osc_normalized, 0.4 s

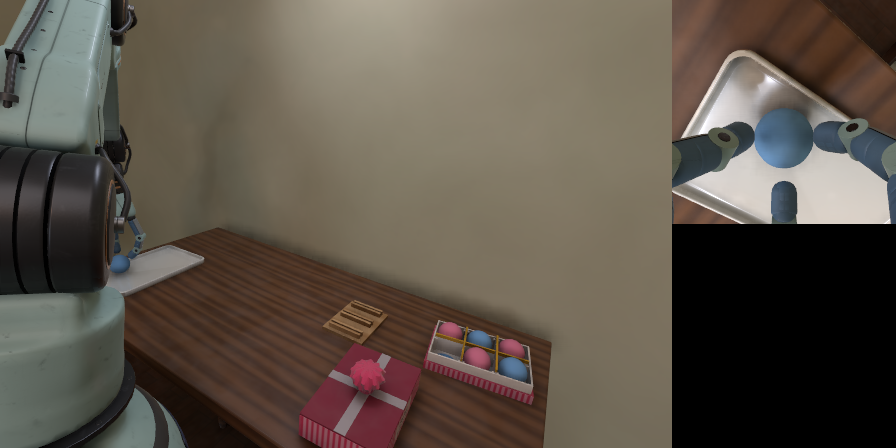R 256 486 56, 0 1 -100, 99 16 0, 43, tips 0 -30 147, 26 15 147, -25 15 147. Base. Camera -124 -356 435, 80 50 -33, 55 -83 7

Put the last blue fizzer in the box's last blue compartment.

[0.004, 0.001, -0.081, 0.000, 0.000, 0.000, 0.38, 0.000, 0.000, 0.000, 0.000, 0.000, 0.000, 0.000, 0.000, 0.000, 0.000, 0.000, 0.000]
